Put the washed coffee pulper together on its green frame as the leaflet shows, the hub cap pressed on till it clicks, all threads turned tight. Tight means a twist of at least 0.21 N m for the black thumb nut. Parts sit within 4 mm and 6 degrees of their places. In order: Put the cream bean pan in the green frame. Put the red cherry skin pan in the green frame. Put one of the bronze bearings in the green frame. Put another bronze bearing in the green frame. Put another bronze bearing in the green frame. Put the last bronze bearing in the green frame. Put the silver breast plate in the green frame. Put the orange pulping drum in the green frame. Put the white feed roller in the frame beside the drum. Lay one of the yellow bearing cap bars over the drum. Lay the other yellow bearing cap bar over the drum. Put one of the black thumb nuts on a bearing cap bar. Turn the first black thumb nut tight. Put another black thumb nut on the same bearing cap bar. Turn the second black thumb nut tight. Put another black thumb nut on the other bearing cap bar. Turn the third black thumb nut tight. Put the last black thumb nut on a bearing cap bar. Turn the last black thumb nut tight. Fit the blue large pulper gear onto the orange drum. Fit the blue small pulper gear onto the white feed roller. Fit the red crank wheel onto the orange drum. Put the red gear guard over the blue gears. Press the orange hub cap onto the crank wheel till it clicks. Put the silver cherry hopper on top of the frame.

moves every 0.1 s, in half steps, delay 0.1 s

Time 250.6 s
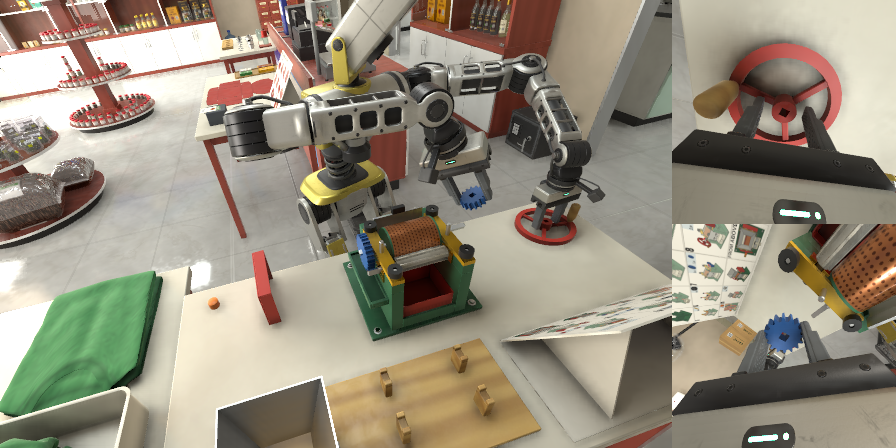C539 R555600380551586499421547539046e454555377 L631662427500600500405500470054e627579493

R442500481497488466500
R442502481495488467500
R441502479495488467500
R444500479497488466500
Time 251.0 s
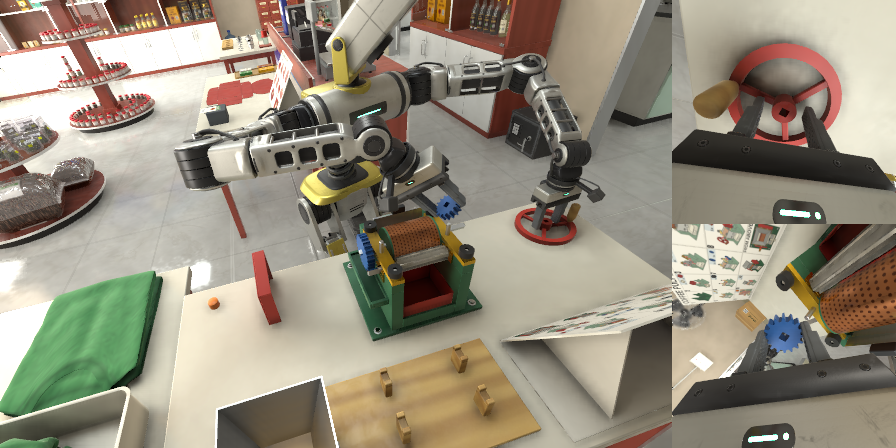C539 R543600376569572502431565532046e436564378 L631662427500600500405500470054e627579493

R442500481497488466500
R442500481497488466500
R439500480497486466500
R439500480495486467500
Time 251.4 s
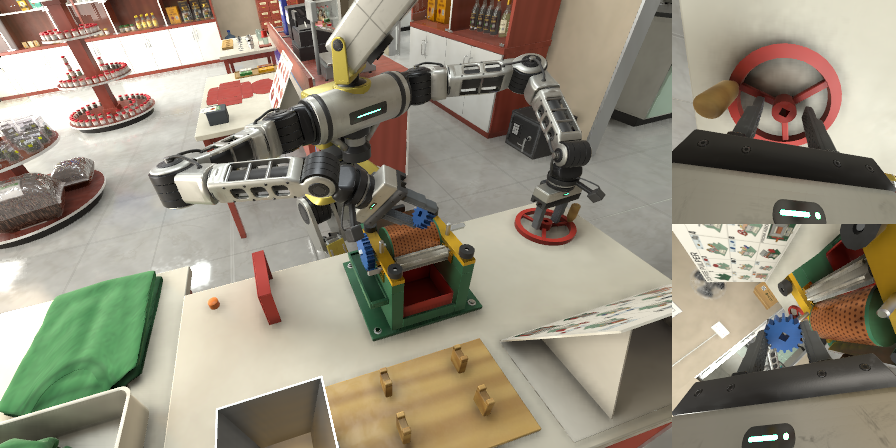C539 R529600371586550509450583524046e412579388 L631662427500600500405500470054e627579493

R441500479495488467500
R440500482497488466500
R439500483497488466500
R439506480495488467500
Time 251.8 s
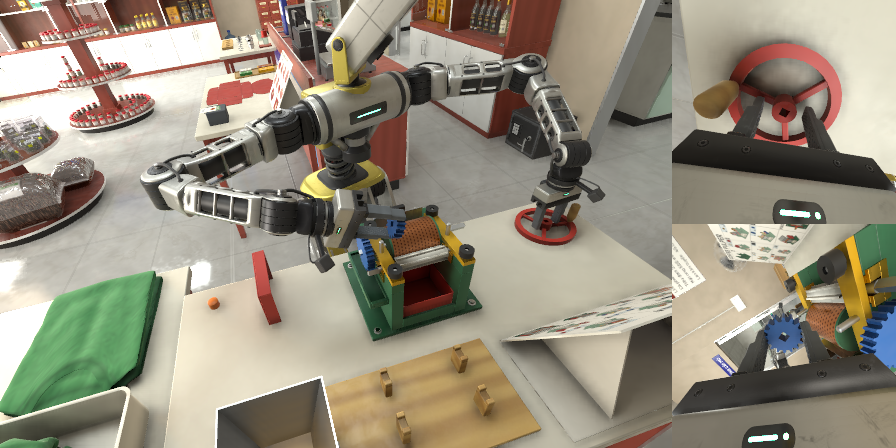C539 R515600367595527516471594518046e402583397 L631662427500600500405500470054e627579493

R440514482494488466500
R444534484495488467500
R452560486497490473500
R467580490497494481500
